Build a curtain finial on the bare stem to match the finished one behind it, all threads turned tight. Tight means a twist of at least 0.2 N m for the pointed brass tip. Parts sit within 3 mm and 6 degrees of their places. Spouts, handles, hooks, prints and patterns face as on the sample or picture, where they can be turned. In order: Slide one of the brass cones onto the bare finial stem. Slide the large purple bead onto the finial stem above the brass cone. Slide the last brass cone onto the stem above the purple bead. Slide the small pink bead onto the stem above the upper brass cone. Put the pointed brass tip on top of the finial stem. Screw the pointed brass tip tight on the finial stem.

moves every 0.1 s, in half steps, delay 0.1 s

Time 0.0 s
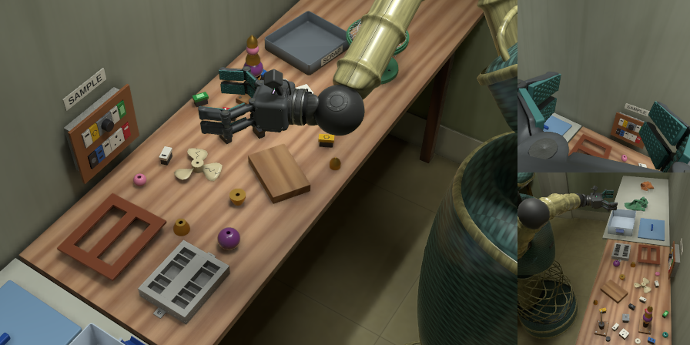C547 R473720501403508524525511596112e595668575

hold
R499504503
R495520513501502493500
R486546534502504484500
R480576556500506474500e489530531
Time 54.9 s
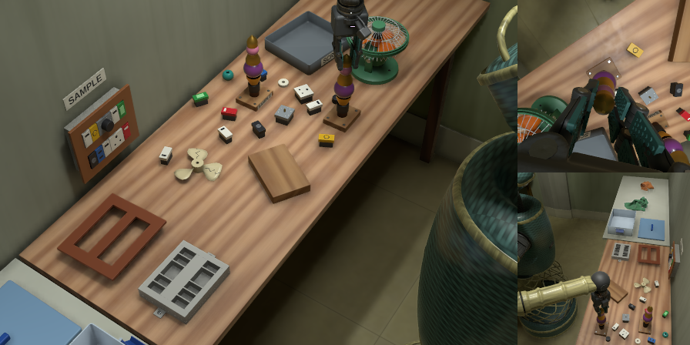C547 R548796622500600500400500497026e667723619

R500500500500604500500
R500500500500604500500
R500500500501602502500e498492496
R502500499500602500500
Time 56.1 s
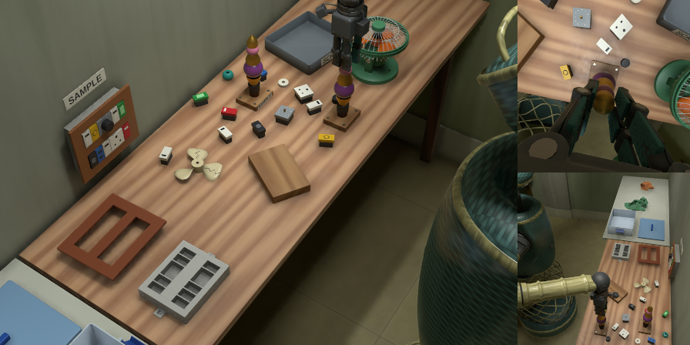C547 R548796623500600500569500572026e665711615

R500500496500604500500
R500500496500602500500
R500500496500602500500
R500500496500602500500
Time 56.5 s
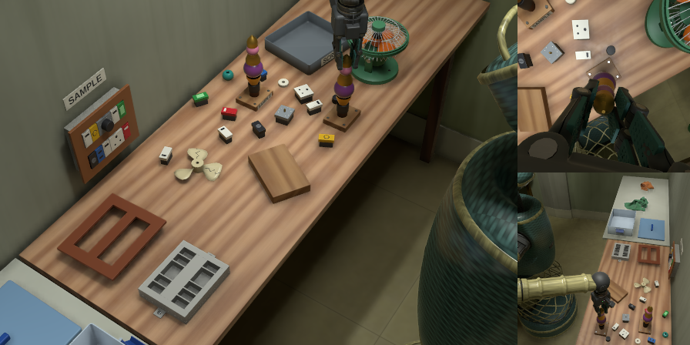C547 R548796623500600500600500501026e664705612

R500500496500602500500
R500500496500604500500
R498502496500606500500
R498500496500600500500e482464477
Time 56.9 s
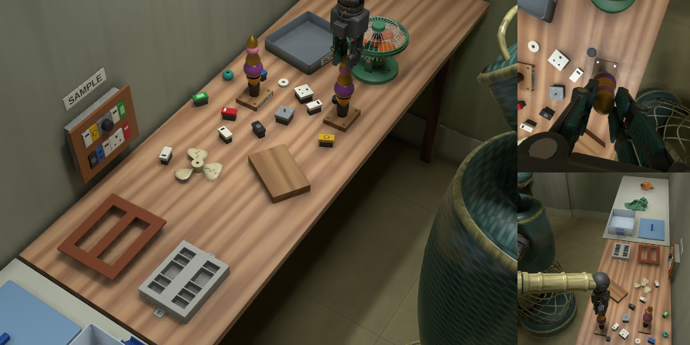C547 R548796623500600500571500430026e660696608

R498500496500562500500
hold
R498500496500502500500
hold
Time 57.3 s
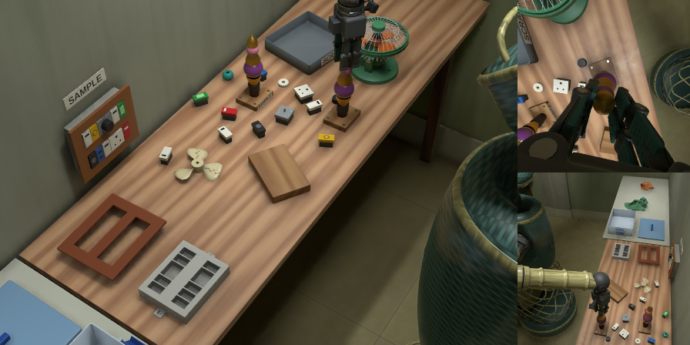C547 R548796623500600500530500405026e658691605

R498502496500500500512
hold
R499500498500498500500
hold
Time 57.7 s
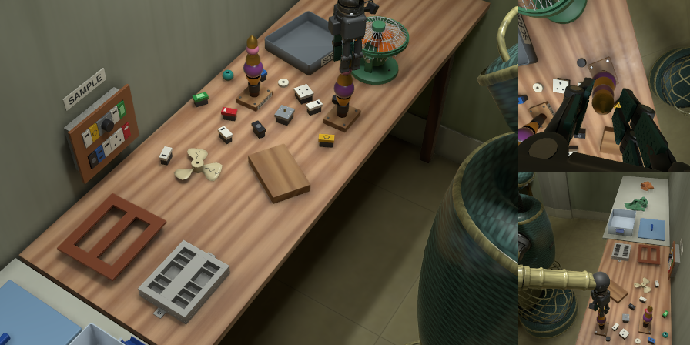C547 R548797622500600500530500405038e658691605

R500498500500492500500
R499498498500454500500
R499500498500414500500
R500502500500398500500
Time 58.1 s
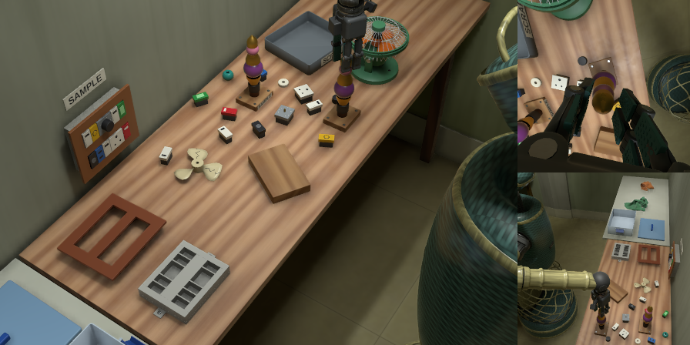C547 R548796622500600500545500411038e659693606

R500500500500396500500
R499498498500396500500
R499498498500396500500
R500500500500398500500
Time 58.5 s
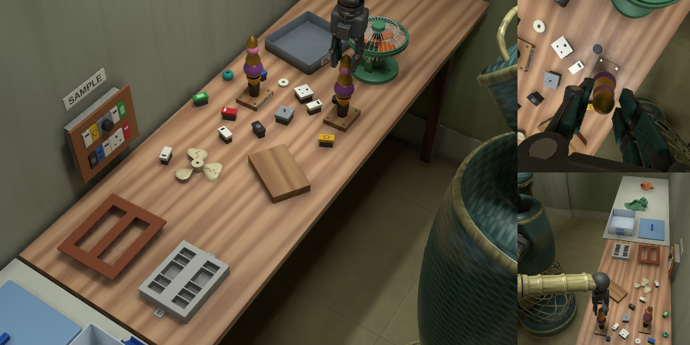C547 R548796622500600500595500469038e663702611

R500500500502398499500
R499500498500396500500
R499500498500398500500
R500500500500398500500
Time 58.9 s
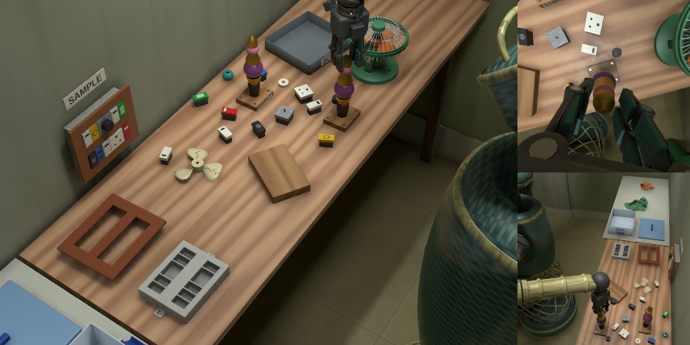C547 R548797622500600500589500546038e665709614

R499500498500398500500
R499498498500398500500
R499500498500398500500
R499500498500396500500
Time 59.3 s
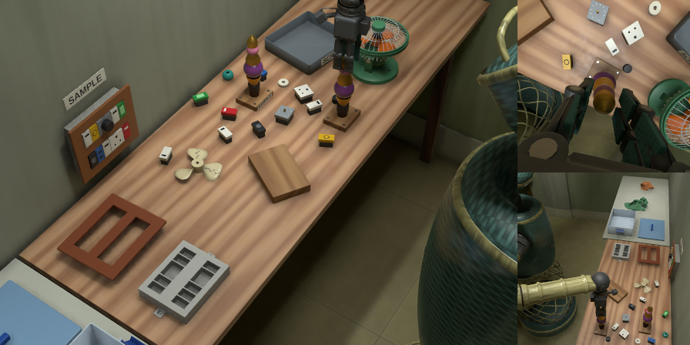C547 R548797622500600500530500595038e666714616

R500500500500398500500e502526510
R500498500500398500500
R499498498500396500500
R499500498502398499500
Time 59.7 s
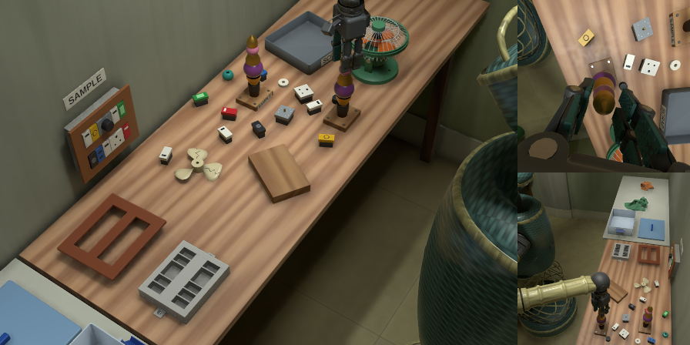C547 R548797623500600500453500588038e667719618

R499500498502398499500
R499500498500396500500
R500500500499396498500
R500498500500398500500
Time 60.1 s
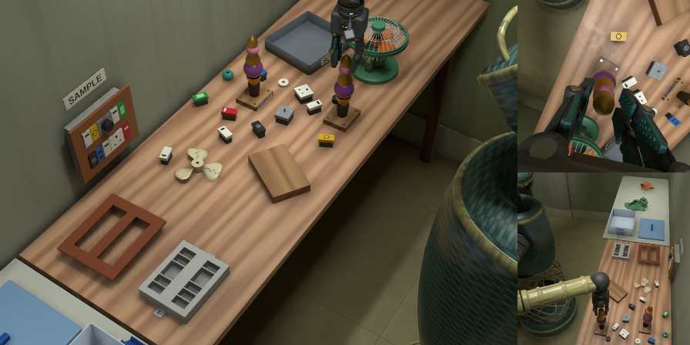C547 R548797622500600500404500529038e668722619

R499498498500398500500
R499500498500398500500
R499500498500398500500
R499500498502396499500
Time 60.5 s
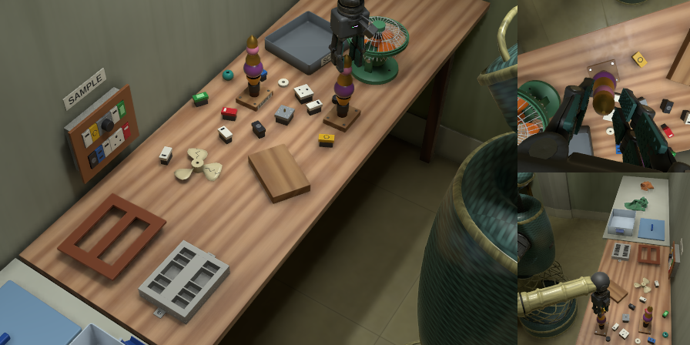C547 R548797622500600500412500453038e668725620

R499498498502396499500
R499498498500422500500
R500500500500464500500
hold
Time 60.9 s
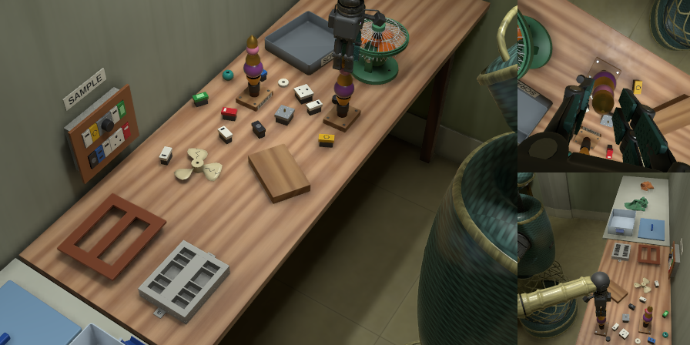C547 R548797622500600500465500406038e668727620

hold
R499498498
hold
R499498498500500500479
hold
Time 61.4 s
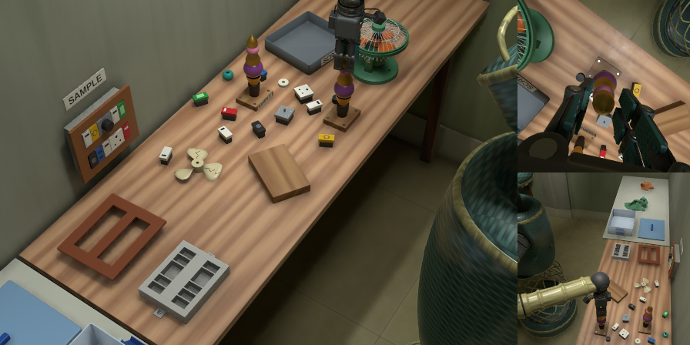C547 R548797623500600500469500405038e668727620

hold
R499500498
R499500498500508500500
R499500498500544500500e498502501
